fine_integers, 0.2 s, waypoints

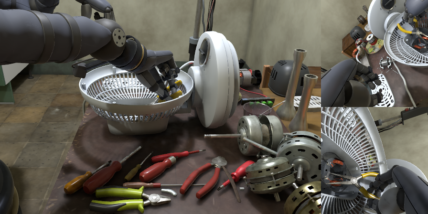R 705 -3 99, 56 -1 -83, 23 96 15, 5, tips 14 37 124, 25 56 125, 5 58 125, -10 43 56, -22 42 51. L 518 220 172, 0 0 -100, -100 0 0, 12, tips 15 -33 124, 24 -61 126, 7 -60 125, -10 -40 66, -22 -39 60. Camera 666 -646 396, 3 89 -45, 100 -2 2
70545,-307,9915,3621,25237,1020,550,1419,3653,12426,2472,5598,12513,515,5808,12528,-993,4308,5620,-2182,4181,5087,51786,21952,17193,22211,-22212,-6,1215,1503,-3326,12439,2364,-6076,12575,652,-6007,12511,-996,-3991,6642,-2156,-3873,6004

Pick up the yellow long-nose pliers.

70354,-377,9937,3663,25207,927,0,1858,6372,11215,2046,4179,11941,495,4342,11752,-1004,4332,5612,-2146,4181,5079,51772,21935,17233,22207,-22216,-9,1175,1507,-3364,12451,2360,-6069,12576,654,-5989,12557,-998,-3994,6651,-2074,-3857,5973
